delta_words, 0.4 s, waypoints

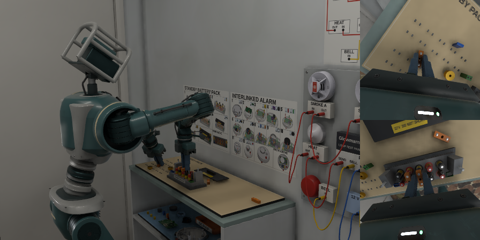R 8 565 1812, 1 100 0, 50 0 -87, 16. L -122 618 2065, 28 88 38, 80 0 -59, 11. Base. Camera 646, -1 19 98, 100 3 0

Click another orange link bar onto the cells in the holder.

R right 50 up 43 near 48 cw 17 open 7 L right 23 up 69 near 46 cw 5 close 11 B500500500
